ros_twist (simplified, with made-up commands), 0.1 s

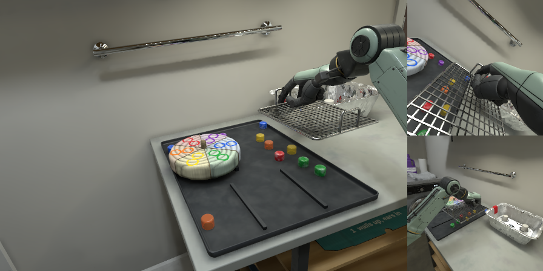R 574 181 114, 24 10 -97, 91 33 26, 0, tips 41 93 113, 37 132 145, 7 48 77, -14 45 71. Camera -122 405 386, 91 7 -41, 3 -99 -10

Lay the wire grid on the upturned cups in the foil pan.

twist: {linear: {x: 0.116, y: -0.096, z: -0.002}, angular: {x: -0.01, y: -0.01, z: -0.71}}
gripper: {position: 0.000}
thumb: {thumb_x: 0.000, thumb_y: 0.000, thumb_z: 0.000}
index: {index_x: 0.000, index_y: 0.000, index_z: 0.000}
middle: {middle_x: 0.000, middle_y: 0.000, middle_z: 0.000}
ring: {ring_x: 0.000, ring_y: 0.000, ring_z: 0.000}
